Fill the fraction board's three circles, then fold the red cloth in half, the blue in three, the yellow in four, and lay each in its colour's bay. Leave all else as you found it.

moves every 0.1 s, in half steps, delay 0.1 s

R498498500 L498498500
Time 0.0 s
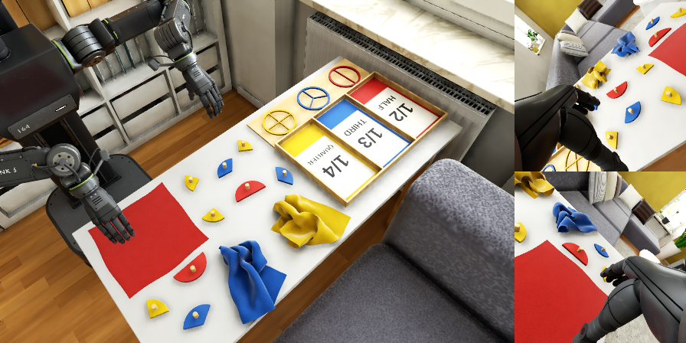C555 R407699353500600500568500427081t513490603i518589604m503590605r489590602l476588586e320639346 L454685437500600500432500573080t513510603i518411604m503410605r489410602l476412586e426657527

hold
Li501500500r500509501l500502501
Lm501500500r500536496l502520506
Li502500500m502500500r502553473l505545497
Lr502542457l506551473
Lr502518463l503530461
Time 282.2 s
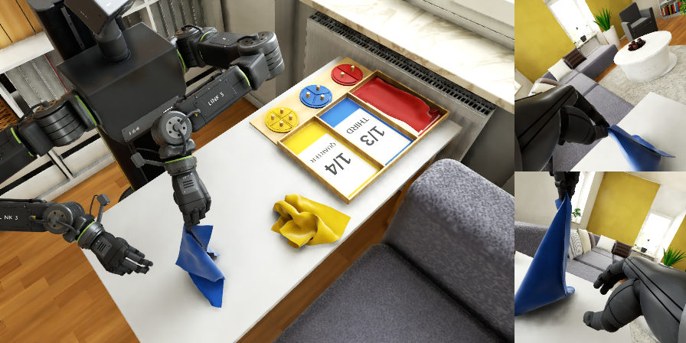C555 R426703329559581498554459427034t512516604i520563605m505562605r492534556l482533550e313670354 L458672336493597476454518587000t509463604i515458605m505462553r491464547l482465543e498637428

R529498507528524470500
R531498508527524472500
R529498507527524472500
R529498507527522472500
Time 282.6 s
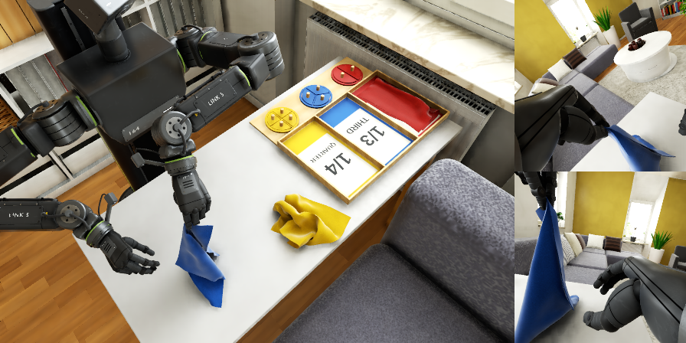C555 R431703330570571501538464415034t512516604i520563605m505562605r492534556l482533550e317667350 L458672336493597476454518587000t509463604i515458605m505462553r491464547l482465543e498637428

R527498507525522474500
R523498508520518479500
R517498507515514484500e528498481
Re516502489
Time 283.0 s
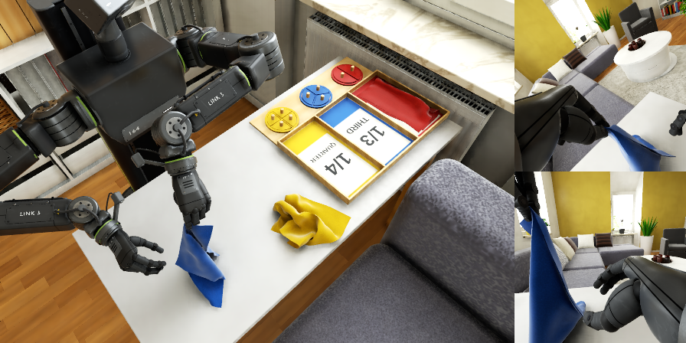C555 R435703331578563501526470408034t512516604i520563605m505562605r492534556l482533550e322665345 L458672336493597476454518587000t509463604i515458605m505462553r491464547l482465543e498637428

hold
hold
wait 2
R502500502
R506502501
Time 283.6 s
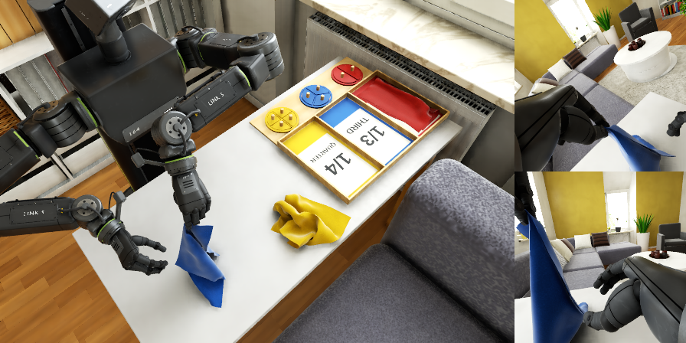C555 R436702331580559501521473406034t512516604i520563605m505562605r492534556l482533550e324665344 L458672336493597476454518587000t509463604i515458605m505462553r491464547l482465543e498637428

R510506502
R514508502e519504487 Le500500498
R518512503
R520514502
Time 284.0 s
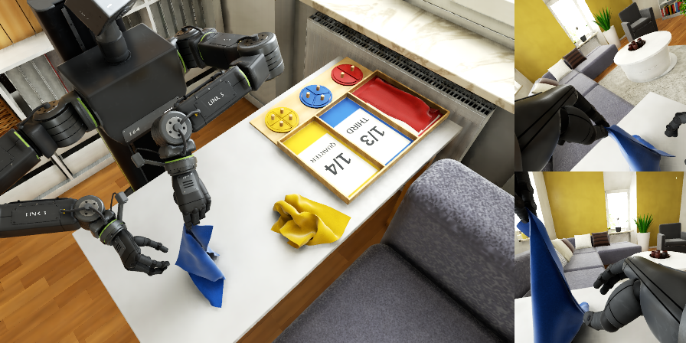C555 R437703331580559501521473406034t512516604i520563605m505562605r492534556l482533550e326665342 L458672336493597476454518587000t509463604i515458605m505462553r491464547l482465543e498637428

R522514502
R522514502
R524514504
R522514502
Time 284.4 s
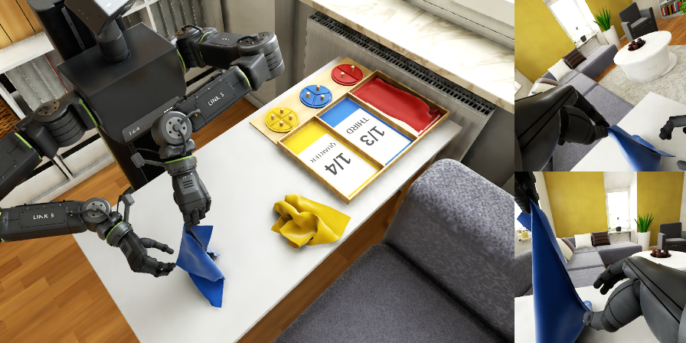C555 R441706331580559501521473406034t512516604i520563605m505562605r492534556l482533550e330666340 L458672336493597476454518587000t509463604i515458605m505462553r491464547l482465543e498637428

R522514502
R520512502
R516510503
R512508502
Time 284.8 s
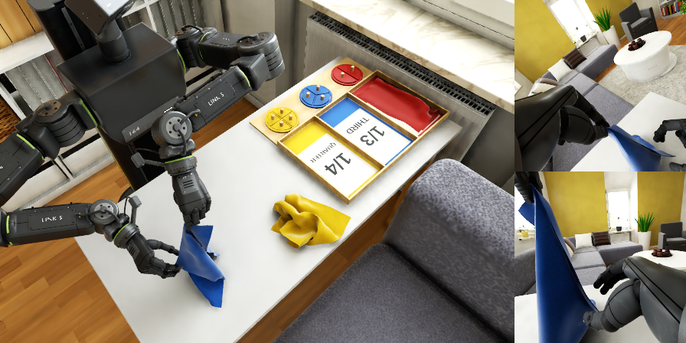C555 R444708331580559501521473406034t512516604i520563605m505562605r492534556l482533550e334666337 L458672336493597476454518587000t509463604i515458605m505462553r491464547l482465543e498637428

hold
hold
hold
hold
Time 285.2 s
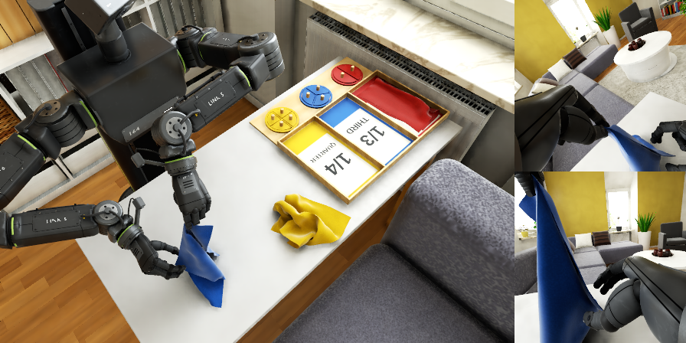C555 R445709331580559501521473406034t512516604i520563605m505562605r492534556l482533550e336666336 L458672336493597476454518587000t509463604i515458605m505462553r491464547l482465543e498637428

Rt500505500i500496500m500496500
R502498502
Rt500505500i500496500m500496500
Rt500504500i500496500m500496500
Rt500504500i500496500m500496500
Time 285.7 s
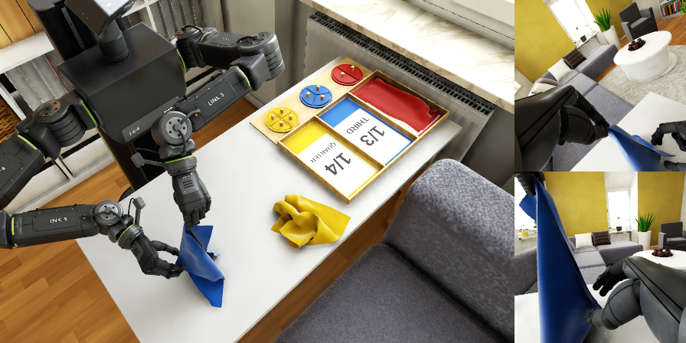C555 R446709331580559501521473406025t512521604i520559605m505558605r492534556l482533550e337666336 L458672336493597476454518587000t509463604i515458605m505462553r491464547l482465543e498637428

Rt500504500i500496500m500496500
Rt500504500i500496500m500495500
Rt500504500i500496500m500495500
Rt500504500i500496500m500495500
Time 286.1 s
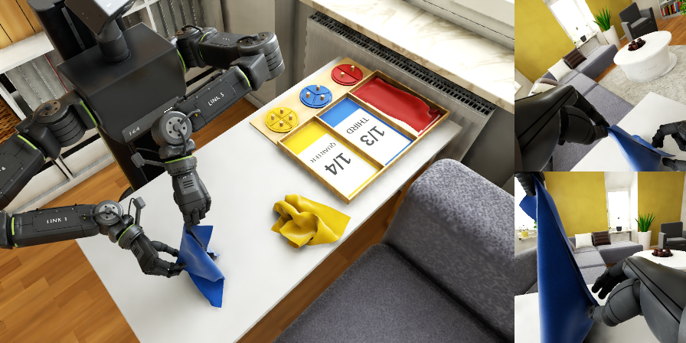C555 R446709331580559501521473406015t512525604i520554605m505553605r492534556l482533550e337666336 L458672336493597476454518587000t509463604i515458605m505462553r491464547l482465543e498637428

Rt500504500i500496500m500495500
Rt500504500i500495500m500495500
Rt500504500i500495500m500495500
Rt500504500i500495500m500495500
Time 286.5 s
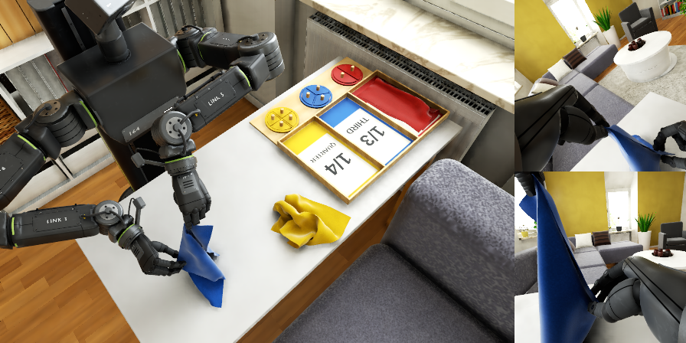C555 R446709331580559501521473406005t513530604i520549605m505547605r492534556l482533550e337666336 L458672336493597476454518587000t509463604i515458605m505462553r491464547l482465543e498637428

Rt500504500i500495500m500495500
Rt500505500i500494500m500494500
Rt500507499i500493498
Rt500507499i499496499m500496498
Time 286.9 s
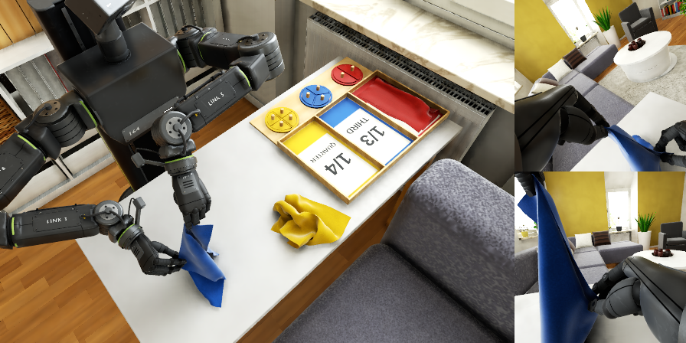C555 R446709331580559501521473406000t513531606i521544606m506543607r492534556l482533550e337666336 L458672336493597476454518587000t509463604i515458605m505462553r491464547l482465543e498637428

Rt501513496i498495498m499492496r500500499l500500499
Rt501520493i497493497m498489494r500500497l501500498
Rt502522492i497490496m498488494
R502500502r500500497l501500498
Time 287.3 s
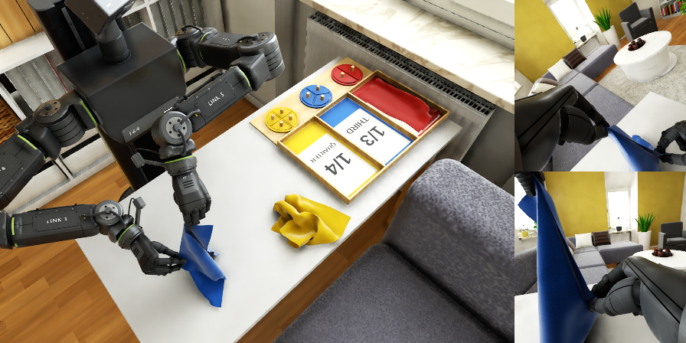C555 R446709331580559501521473406000t513531606i521542606m506542607r492534554l482533549e337666336 L458672336493597476454518587000t509463604i515458605m505462553r491464547l482465543e498637428

Rl500500498
Rt501522492r500500498l500500498
Rr500500498l500500498
Rr500500498
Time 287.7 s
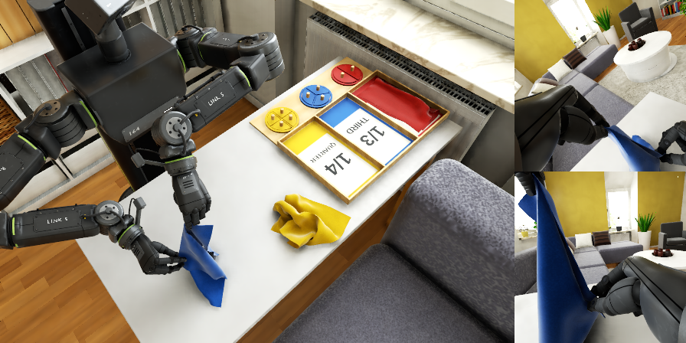C555 R446709331580559501521473406000t513531606i522540605m505541607r492533551l482533546e337666336 L458673336493597476454518587000t509463604i515458605m505462553r491464547l482465543e498637428

Rr500500498l500501498
Rr500501498
Rl500501498
hold
Rr499501499l500501499
hold
hold
Rr500501499
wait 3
R500494500498498502500 L501498504
R500488500495496505500 L505496507
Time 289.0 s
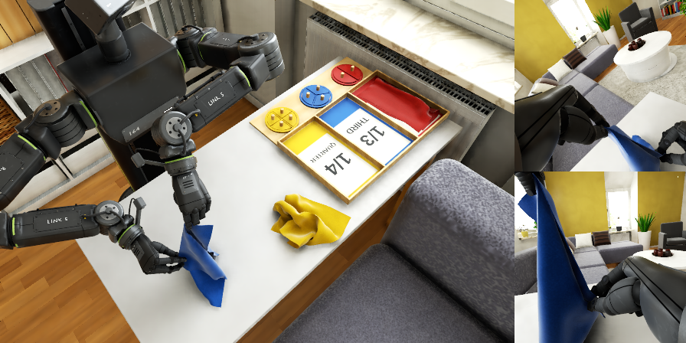C555 R446709331580559501521473406000t513532606i522540605m505541607r492536547l482535543e337666336 L458673336493597476454518587000t509463604i515458605m505462553r491464547l482465543e498637428

R499476496488490512500 L508492510
R497466495480486521500 L514490515
R495458493475482526500 L515488517498500500500
R495452493473478528500 L517486517
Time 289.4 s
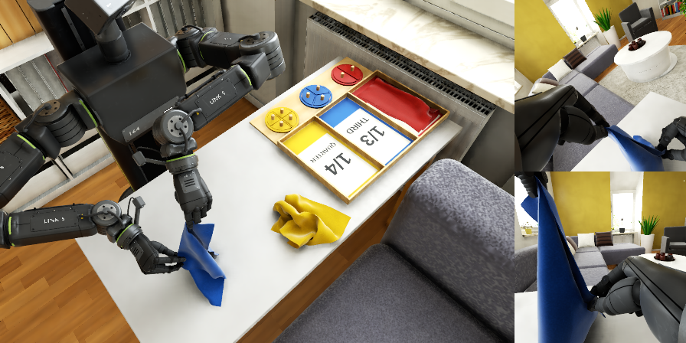C555 R446707330577563501526470408000t513532606i522540605m505541607r492536547l482535543e336665336 L459672337493597476454518587000t509463604i515458605m505462553r491464547l482465543e499637429

R495450491470476529500 L517486519
R495448491470476529500 L519486518
R495448491470476531500 L521486520498500500500e515492521
R495448491470476531500 L519486520e512488523
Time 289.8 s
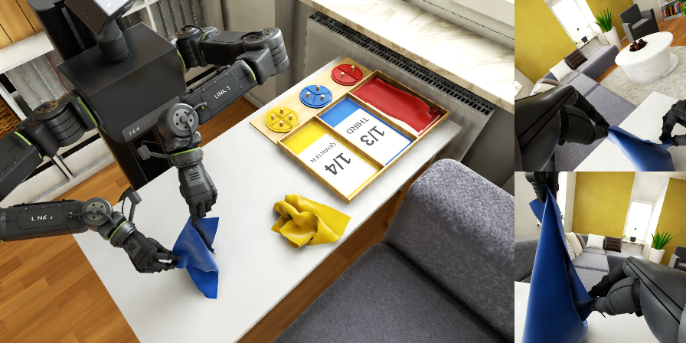C555 R444700328567575499542462417000t513532606i522540605m505540607r492536547l482535543e332661338 L462670340493597476454519587000t509463604i515458605m505462553r491464547l482465543e501637431

R495448491472478530500 L519486520498500498500e514492523
R497450491475478528500 L519486520498500498500e513496521
R499448494480482523500 L519488518e513500519
R503448494484484520500 L519488518498500500500e515500521
